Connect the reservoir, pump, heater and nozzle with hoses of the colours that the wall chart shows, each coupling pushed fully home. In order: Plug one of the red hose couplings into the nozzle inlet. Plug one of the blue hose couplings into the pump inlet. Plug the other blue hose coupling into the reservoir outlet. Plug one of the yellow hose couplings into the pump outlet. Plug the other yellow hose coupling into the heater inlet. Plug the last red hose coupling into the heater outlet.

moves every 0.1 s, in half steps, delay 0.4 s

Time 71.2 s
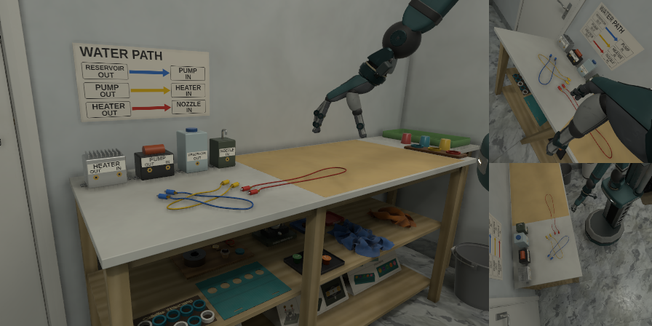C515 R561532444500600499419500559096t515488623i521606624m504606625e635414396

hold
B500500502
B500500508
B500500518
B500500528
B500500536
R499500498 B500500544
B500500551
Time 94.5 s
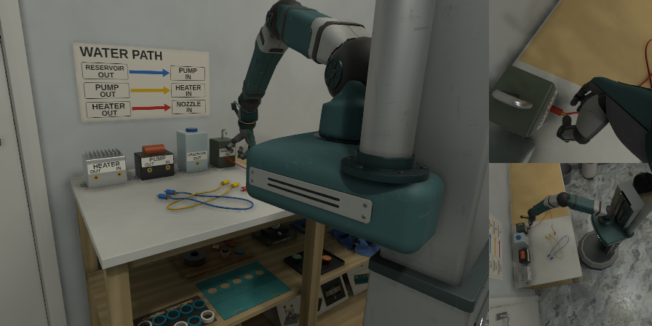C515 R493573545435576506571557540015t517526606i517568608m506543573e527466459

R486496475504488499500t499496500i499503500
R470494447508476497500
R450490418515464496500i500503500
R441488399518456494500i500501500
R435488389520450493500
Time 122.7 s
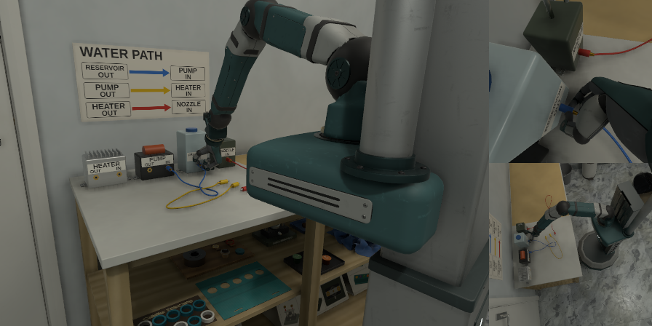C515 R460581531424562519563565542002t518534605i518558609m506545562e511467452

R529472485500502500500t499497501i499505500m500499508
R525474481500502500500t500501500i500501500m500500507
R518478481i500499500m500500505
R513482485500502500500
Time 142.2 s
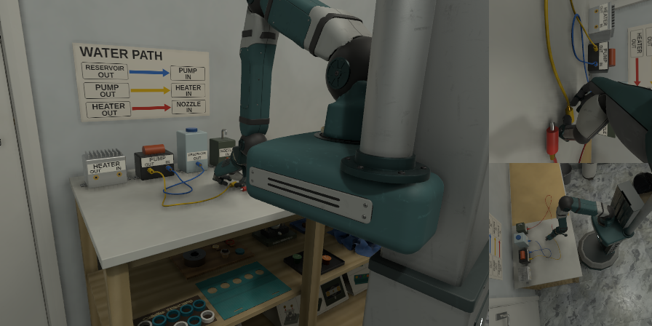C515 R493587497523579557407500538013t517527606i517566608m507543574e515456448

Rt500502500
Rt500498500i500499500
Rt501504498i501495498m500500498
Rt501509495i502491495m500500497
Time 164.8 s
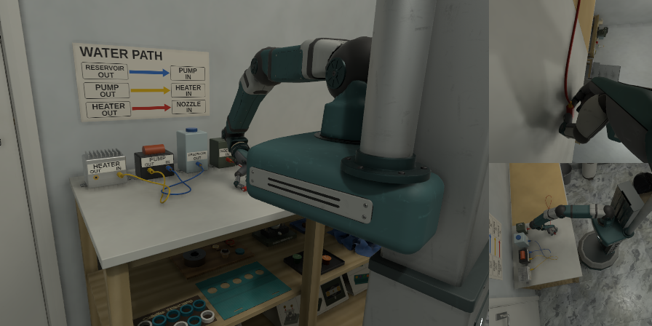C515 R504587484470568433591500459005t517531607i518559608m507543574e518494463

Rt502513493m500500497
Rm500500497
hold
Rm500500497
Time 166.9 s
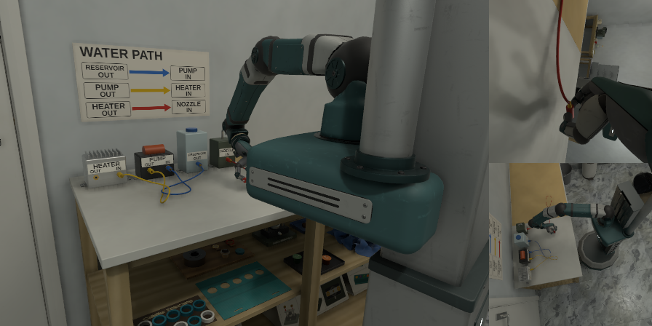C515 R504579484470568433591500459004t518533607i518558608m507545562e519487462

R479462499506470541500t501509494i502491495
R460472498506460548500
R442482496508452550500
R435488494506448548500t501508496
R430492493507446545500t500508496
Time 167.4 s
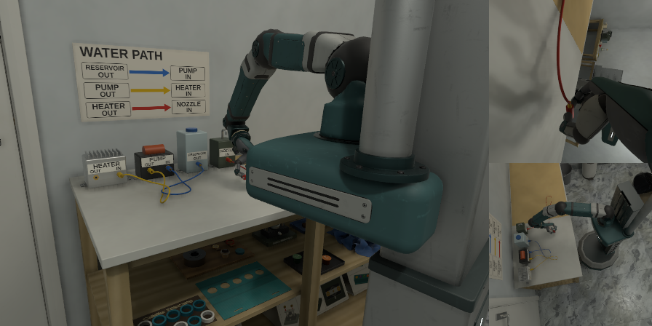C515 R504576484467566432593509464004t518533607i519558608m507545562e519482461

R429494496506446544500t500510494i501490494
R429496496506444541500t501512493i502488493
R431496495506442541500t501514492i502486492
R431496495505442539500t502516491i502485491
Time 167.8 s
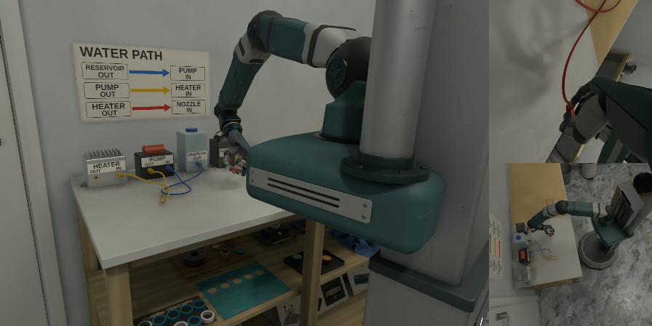C515 R493572483469558425591542495004t518533606i519558608m507545562e515473457

R431496495505440536500t503517490i499484489
R430496493507440535500t504518490i501483489
R430494493505440534500
R430492493507438532500t503518489
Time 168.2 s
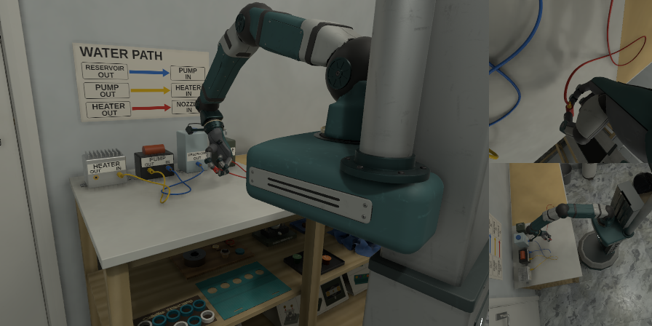C515 R479570481485554417569566530003t517534606i523558608m507545562e508470452

R431494492506438531500t502517490i503484490
R431494492507438530500t502517489i503484489
R430494491509436528500t502518488i503483488
R430492491511436527500
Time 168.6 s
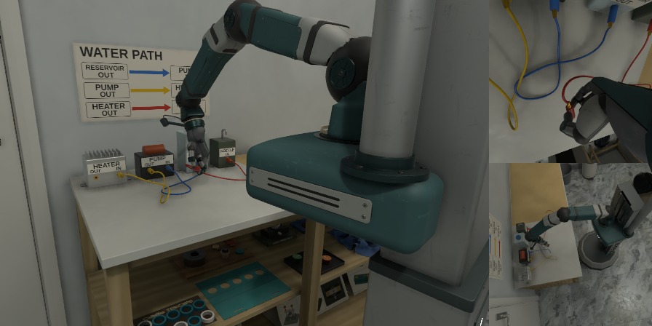C515 R465570479508556417532577555003t518534607i519558608m507545562e501470447

R432492489509436526500t502520488i503481488
R432492489511436524500
R430494488511434522500
R431494485514434522500
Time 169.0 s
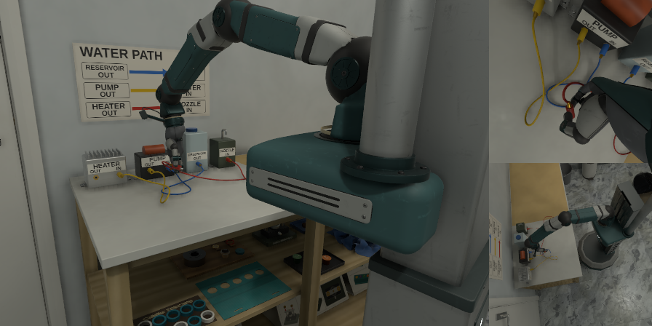C515 R451569478531564429488576563003t518534606i519558608m507545562e495469441

R431494485516434521500
R432492484517436519500
R431494485518436517500
R432494484518434517500
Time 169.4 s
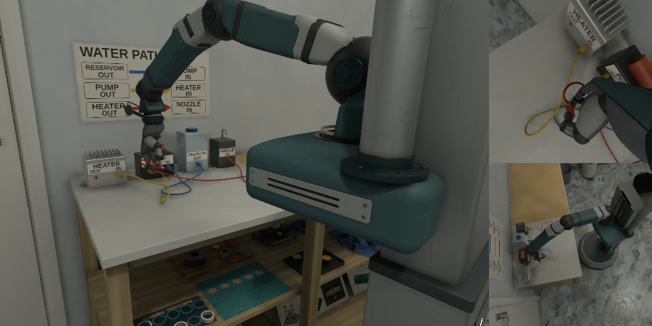C515 R437568476547575453448567553003t518534607i519558608m507545562e490469436

R432494484521434517500
R432494484523436517500
R433496485525436516500
R437502487527436515500
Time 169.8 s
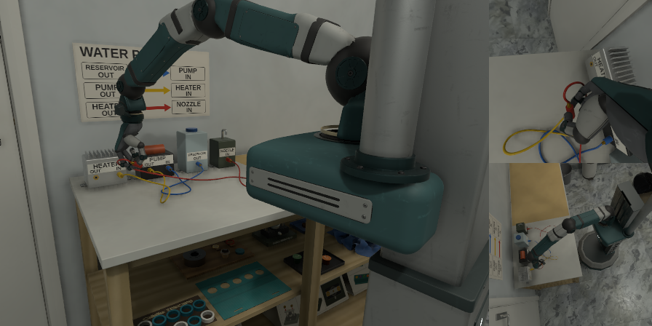C515 R423567475551585486420553528003t518534607i519558608m507545562e485469430

R441508492530438513500
R448518502533440513500
R453530508535440513500
R463546521540442512500
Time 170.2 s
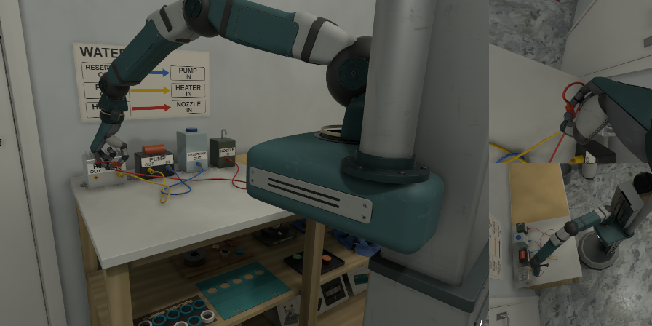C515 R408566473539589521409541495003t518534606i519558608m507545562e482469425

R471556527541446511500
R481554527536456508500
R487542523529468505500
R494526515518482504500t502519489i503482488
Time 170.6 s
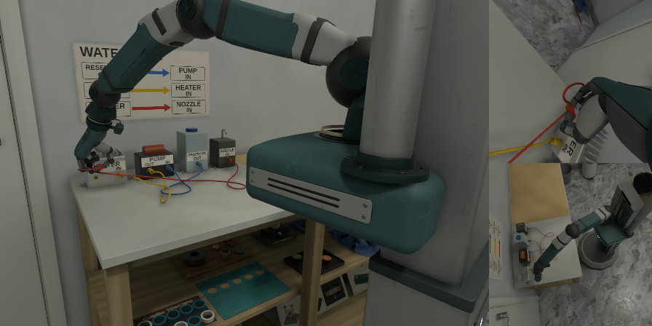C515 R396569474515583554415538465003t518534606i519558608m507545562e479471422

R496514508510492503500t502515492i503486492
Rt501510495i502489495m500500499
Ri502490495
Rm499500500
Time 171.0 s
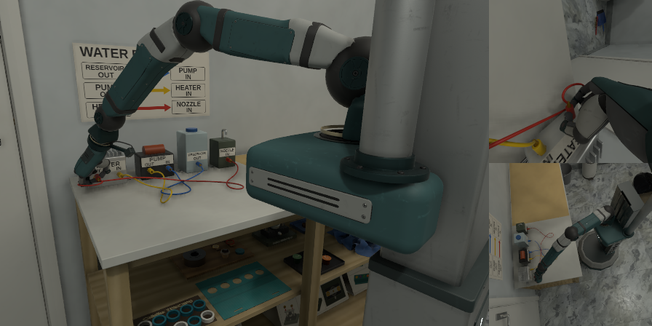C515 R391578480491567574426545450002t518534606i519557608m507545562e478477423

Rm500500501
hold
hold
R501502504
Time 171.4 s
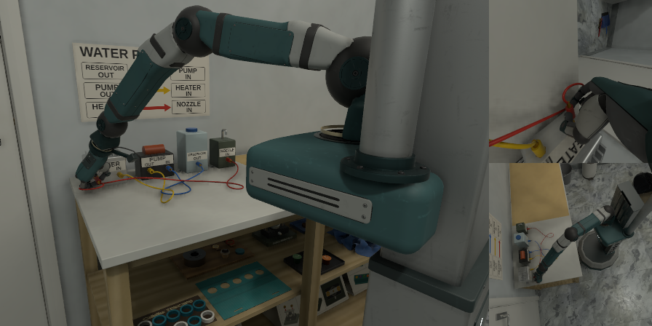C515 R390580481487564576427546449003t517534607i520558609m507545562e477479424

R500504510
R497504512
R494500509
R493500508
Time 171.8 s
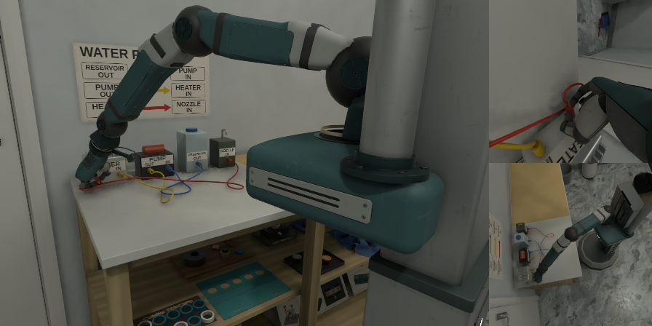C515 R390580481487564576427546449003t517534607i520558609m507545562e477479424

R495500506
R496502508
R496498508
R496498508500502500500
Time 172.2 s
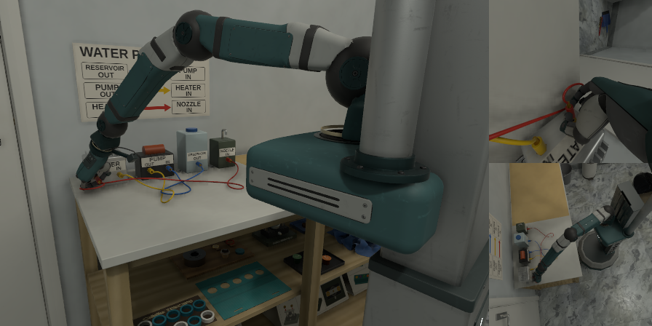C515 R389581484487564576427546449003t517534607i520558609m507545562e477481424

R493496508t501512494i501488493
Rt502514493i502486492
R494494505501500502500t502516491i502484490
Rt502518490i504483489
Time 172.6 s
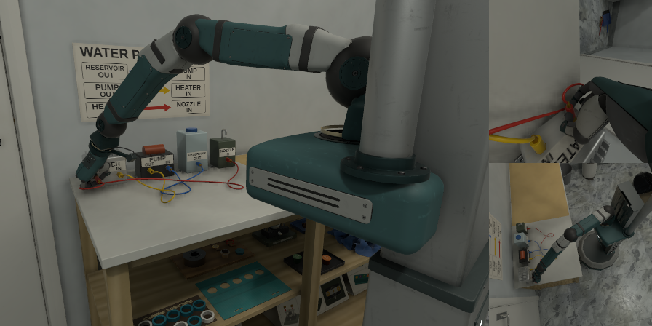C515 R388581485488564576427547449003t517534606i520558609m507545562e477483425

R495492506t502519489i504481488
Rt502520488i504480487
hold
hold
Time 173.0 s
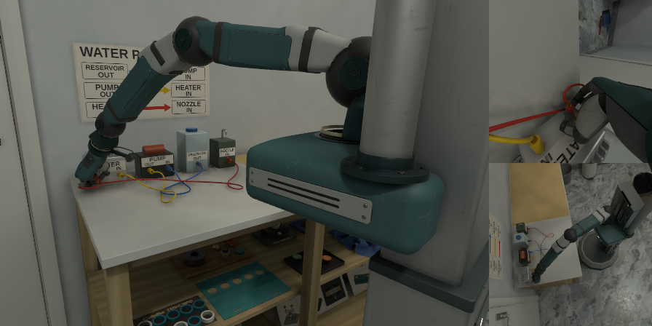C515 R388581485488564576427546450003t518534606i518558608m507545562e477484425

R493490510
R491486514
R489486518
R489488518500502503500
R491488517
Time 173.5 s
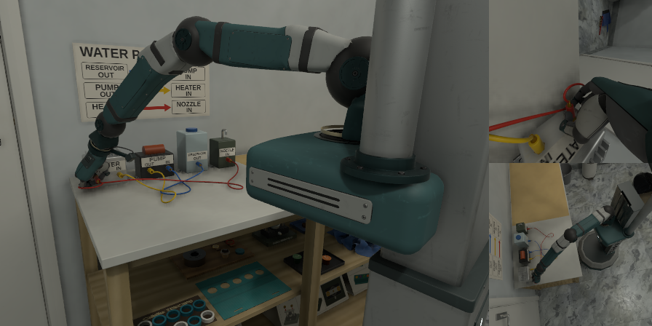C515 R388581485488564576427547450003t519534606i519558608m507545562e477484425

R491488517
R491488517
hold
hold
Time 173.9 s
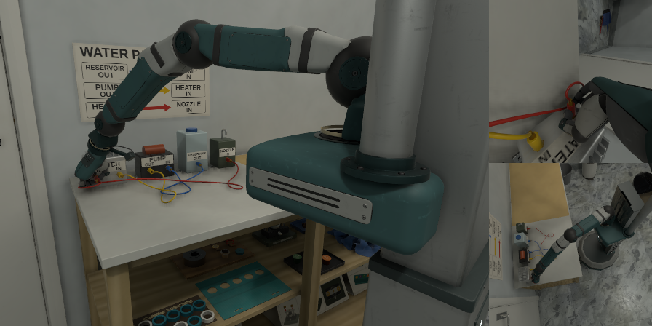C515 R387581486489564576427547450001t521536605i518558609m507545562e477485425

R496494505501500502500
R500500503500500500500
R500500500
R502500499
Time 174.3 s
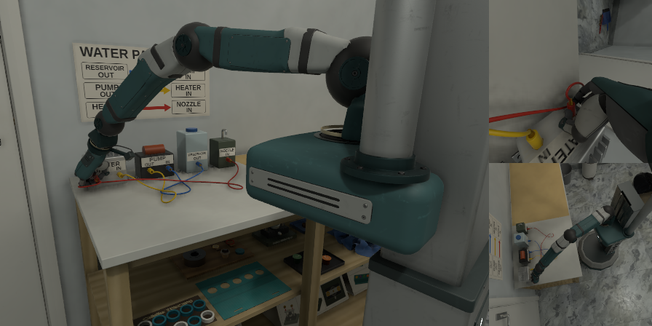C515 R387580487489564576427547450001t521536605i518559609m507545562e477486426

hold
R500500500
Rt500514493i504482489
Rt499510495i503486492m500500499
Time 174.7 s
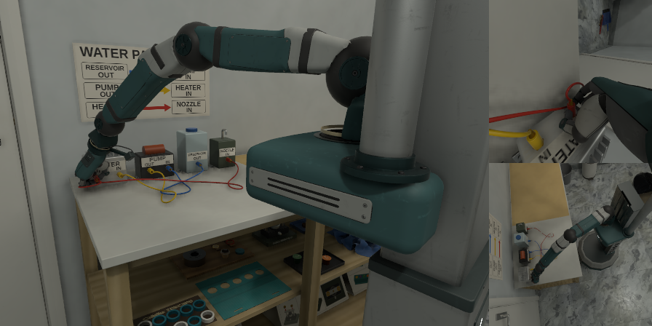C515 R387581487489564576427547450001t520536605i518558609m507545562e477486426

Rt499508497i503488494
Rt498504498i501493495m500499502
R501500504t498497501i500502497m500498507
Rt498492502i498508498m500497509
R498498501t498491503i498509499m500498508
R502490489500498500500t499492501i499509500m499501506
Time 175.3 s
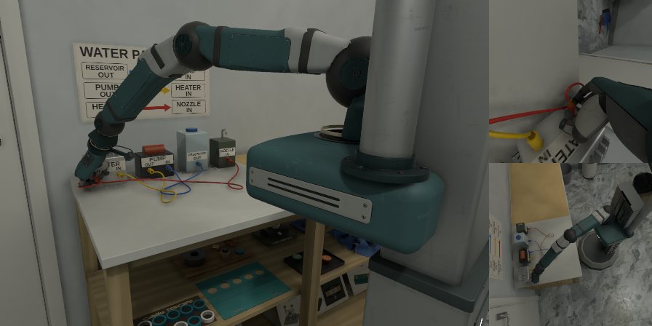C515 R387581487489564576427547450002t520535605i519558609m507545562e477486425

R506480478t499497499i498507500
R513470467500496500500t500500499
R518462461m500500501
R523458457500496500500
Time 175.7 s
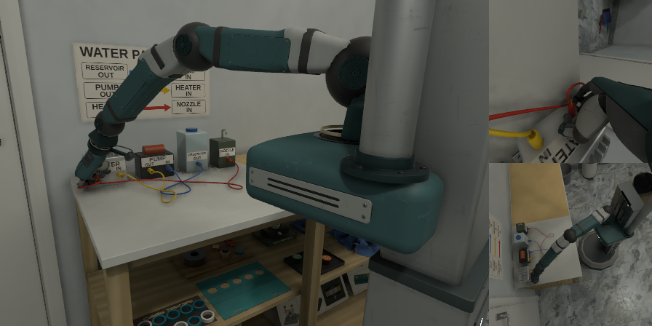C515 R387581487489564576427547450010t518528607i518564607m507542570e477486426

R526458458i500498501
R527458459499496498500i500497501
R528458461i500497500
R528456461499496498500
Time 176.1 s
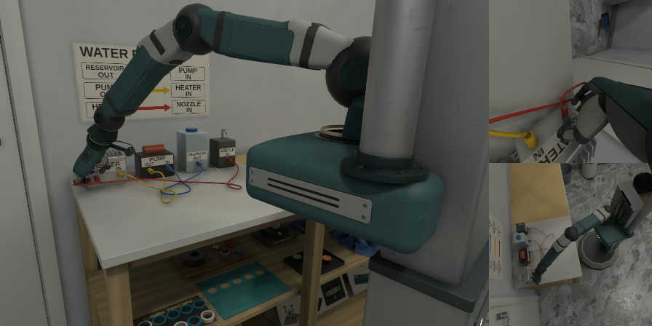C515 R389575481487564576428547448017t517526607i517571607m506544574e478476423

R526456462500496500500
R526456462500496500500i500499500
R526460462
R523464467499498498500
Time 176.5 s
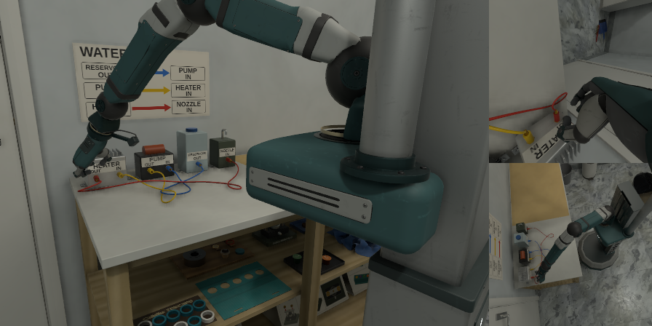C515 R394566472485564575430547446015t517526607i517569608m506543574e481462418

R518472474499498498500
R512482483
R507488490500498500500
R504494495
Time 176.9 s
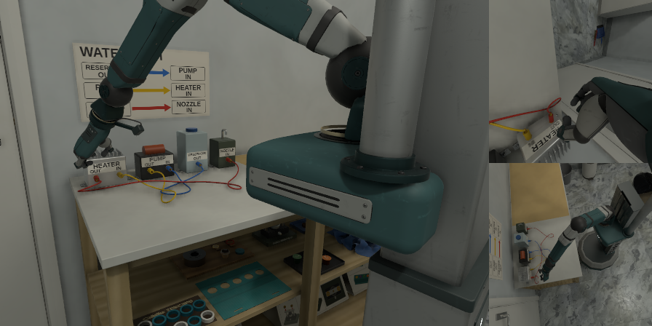C515 R399558464482564575431546444015t517526607i517568608m506543574e486451414

hold
hold
hold
hold
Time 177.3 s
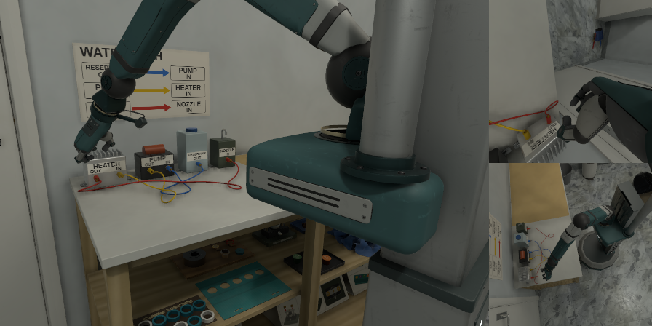C515 R402553460482564575432546443014t517526607i517568608m506543574e489446411

hold
hold
hold
hold
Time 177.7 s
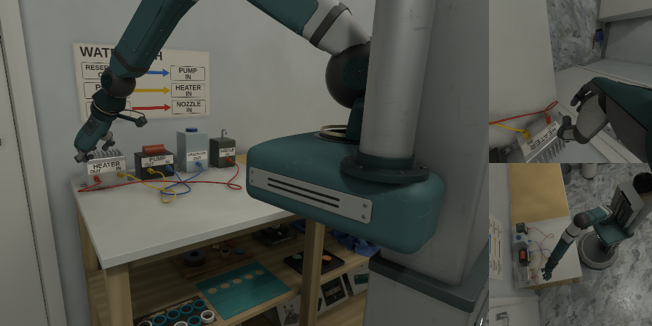C515 R402553460481564575432547443014t517526607i517568608m506543574e490446411

hold
hold
hold
hold
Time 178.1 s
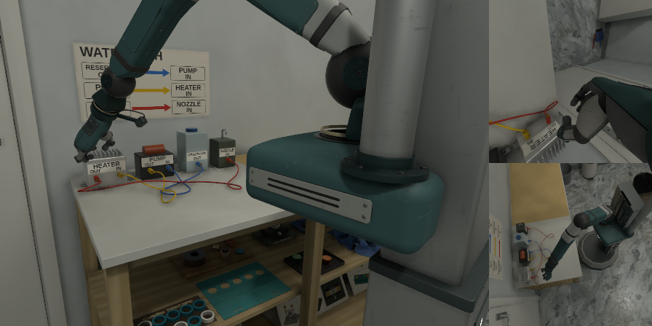C515 R402553460481564575432547443014t517526607i517568608m506543574e490446411

done
